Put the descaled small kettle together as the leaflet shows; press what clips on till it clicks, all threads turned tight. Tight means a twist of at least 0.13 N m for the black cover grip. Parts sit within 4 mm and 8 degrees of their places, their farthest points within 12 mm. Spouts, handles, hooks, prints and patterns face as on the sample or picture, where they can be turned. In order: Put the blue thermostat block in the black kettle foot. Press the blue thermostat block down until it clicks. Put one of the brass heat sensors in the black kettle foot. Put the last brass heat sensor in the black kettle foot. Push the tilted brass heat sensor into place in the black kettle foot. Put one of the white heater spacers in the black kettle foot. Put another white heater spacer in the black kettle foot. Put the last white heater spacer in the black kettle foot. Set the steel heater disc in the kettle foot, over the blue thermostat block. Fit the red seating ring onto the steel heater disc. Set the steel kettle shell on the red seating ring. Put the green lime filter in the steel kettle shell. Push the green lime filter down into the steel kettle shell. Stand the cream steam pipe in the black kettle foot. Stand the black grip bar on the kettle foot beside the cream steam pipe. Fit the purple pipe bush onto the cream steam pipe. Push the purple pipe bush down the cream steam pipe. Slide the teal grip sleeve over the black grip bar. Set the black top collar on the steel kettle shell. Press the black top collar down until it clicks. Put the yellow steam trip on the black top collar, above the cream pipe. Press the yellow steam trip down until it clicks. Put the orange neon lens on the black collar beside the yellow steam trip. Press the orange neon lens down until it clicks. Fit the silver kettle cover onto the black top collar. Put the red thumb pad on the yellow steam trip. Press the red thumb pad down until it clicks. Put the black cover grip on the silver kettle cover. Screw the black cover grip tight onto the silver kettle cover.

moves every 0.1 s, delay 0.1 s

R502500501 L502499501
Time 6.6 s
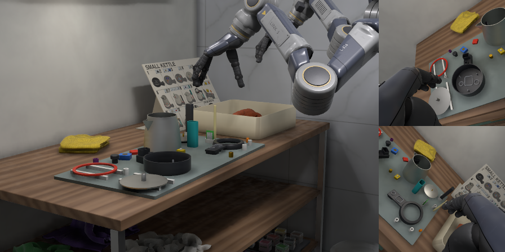C511 R571537706500600500406500535096t515488623i521606624m504606625r487607622l472604602e609522634 L519545619500600500593500464096t515512623i521394624m504394625r487393622l472396602e568541552

R501499501
R499498501499500501500
R497496501499501503500e498502503
R494495502499502504500e497504505
R491492503498502506500e494504508
R487490503497501508500e492504510
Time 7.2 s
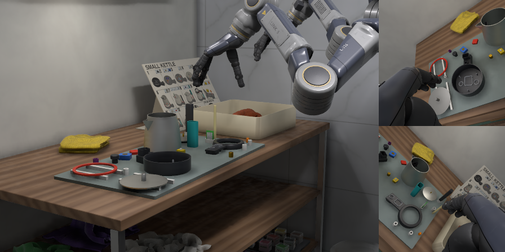C511 R569535706496600499407497537096t515488623i521606624m504606625r487607622l472604602e607522636 L519545620500600500593500464096t515512623i521394624m504394625r487393622l472396602e568541552

R485488503496501509500e491505511
R483486503495502510500e491506512
R481483503494502511500e489507516
R480481503494502512500e489508518
R480480502493501512500e489509519
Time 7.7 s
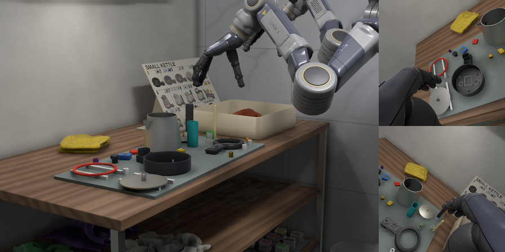C511 R558527707478597490410483541096t515488623i521606624m504606625r487607622l472604602e602526644 L519545620500600500593500464096t515512623i521394624m504394625r487393622l472396602e568541552

R480478501492500513500e489510521 L501499500
R480477501491499513500e489510524
R481477500490498512500e489511526
R483477499489497512500e490512528
R485479497488496511500e492514529
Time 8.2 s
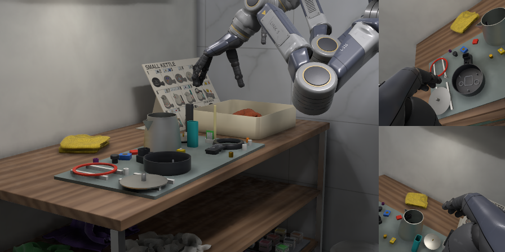C511 R545515707457587475415470543096t515488623i521606624m504606625r487607622l472604602e596532657 L519545619500600500593500464096t515512623i521394624m504394625r487393622l472396602e568541552

R487480496487494509500e492512531
R490482495487493508500e494512532
R493484494486492506500e496514534
R497487494485491504500e499514536
R501489495485490502500e501513537
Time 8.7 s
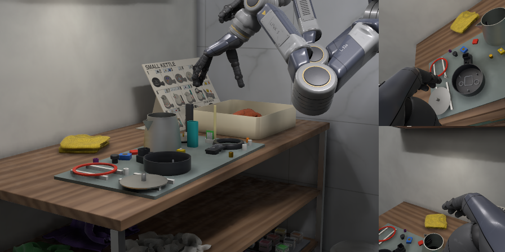C511 R538504702451571449414469540096t515488623i521606624m504606625r487607622l472604602e593538675 L519545619500600500593500464096t515512623i521394624m504394625r487393622l472396602e568541552

R505490497485489501500e502511539
R509491499487489500500e505512542
R512490502490489499500e507510546
R515489505495489500500e510507549
R517487508501491501500e512503551
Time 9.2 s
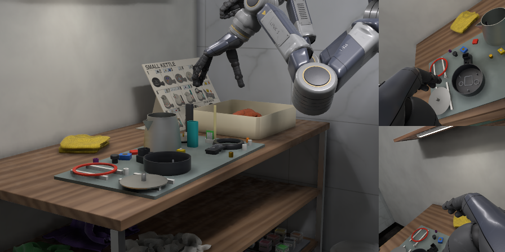C511 R542499701464557426407478529096t515488623i521606624m504606625r487607622l472604602e597544699 L519545619500600500593500464096t515512623i521394624m504394625r487393622l472396602e568541552

R518485508507494502500e514498551
R516485505511496503500e515494549
R514487500514499502500e516490545
R512491494515501500500e515487540
R510495489515502499500e515485536
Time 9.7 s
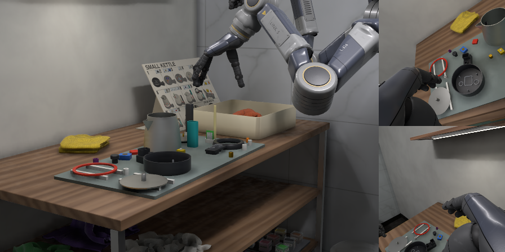C511 R550492704468569436406471517096t515488623i521606624m504606625r487607622l472604602e605540725 L519545620500600500593500464096t515512623i521394624m504394625r487393622l472396602e568541552

R508500487514503498500e515483533
R507505486514504497500e515482530
R507510487513505496500e515481526
R507515489512505495500e516481524
R508520491512505494500e518481524
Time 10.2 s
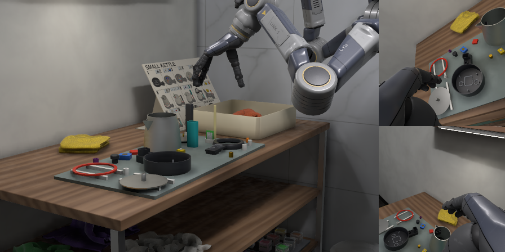C511 R554496697469586459405473516096t515488623i521606624m504606625r487607622l472604602e613530741 L519545620500600500593500464096t515512623i521394624m504394625r487393622l472396602e568541552

R508523494511505494500e518481522
R508526497510505493500e518482520
R509528500510505493500e519482518
R511529503509505493500e519482515
R512530505508505492500e518485514
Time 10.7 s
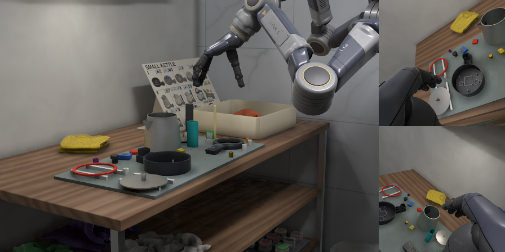C511 R558511697477595480404482521096t515488623i521606624m504606625r487607622l472604602e624520752 L519545620500600500593500464096t515512623i521394624m504394625r487393622l472396602e568541552

R512529506507505492500e517486513
R512527507506505493500e516486510
R513525508505505493500e515488509
R513523509505504493500e514489508
R512521508504504494500e512489506
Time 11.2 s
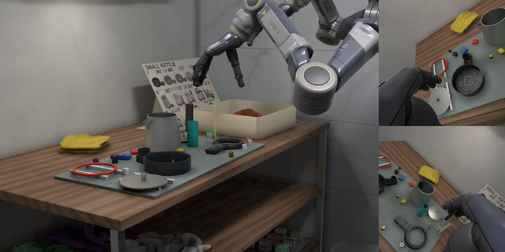C511 R565527701490599493405493529096t515488623i521606624m504606625r487607622l472604602e632512757 L519545620500600500593500464096t515512623i521394624m504394625r487393622l472396602e568541552

R511518508504504495500e510491505
R511516507503503496500e509493503
R509512505502503496500e508492504
R508509504502502497500e505494502
R506506503501501498500e504497501
